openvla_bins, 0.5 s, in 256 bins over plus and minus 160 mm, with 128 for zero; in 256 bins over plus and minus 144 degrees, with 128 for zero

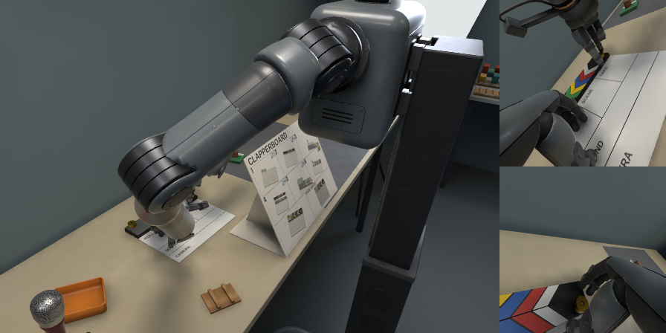R -200 89 1216, -4 88 48, -14 -48 87, 50, tips 17 14 124, 27 80 125, 6 81 125, -13 40 66. L -233 202 1040, -4 87 48, 48 44 -76, 41, tips 16 -20 123, 27 -81 124, 6 -75 123, -13 -40 63. Base. Camera 711, 4 -87 -49

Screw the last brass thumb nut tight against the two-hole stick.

128 124 126 128 128 128 134 128 128 128 128 128 128 128 128 128 128 128 128 128 124 125 128 128 128 115 128 137 129 129 125 128 128 126 128 128 128 126 128 128 128
